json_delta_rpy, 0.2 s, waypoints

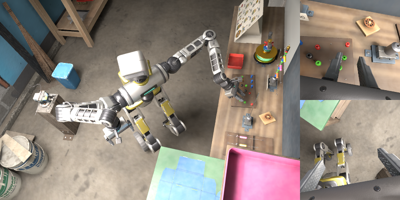R 299 -272 353, 0 0 -100, 0 -100 0, 110. L 413 467 88, 60 38 -71, 54 -84 1, 32. Base. Camera 863 -241 1388, -52 16 -84, 55 82 -19

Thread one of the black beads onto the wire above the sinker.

{"right": {"position": {"x": -0.3, "y": 0.0, "z": 0.1}}, "left": {"position": {"x": -37.3, "y": 39.5, "z": 3.0}, "rotation": {"roll": 0.4, "pitch": 0.3, "yaw": 5.5}}}
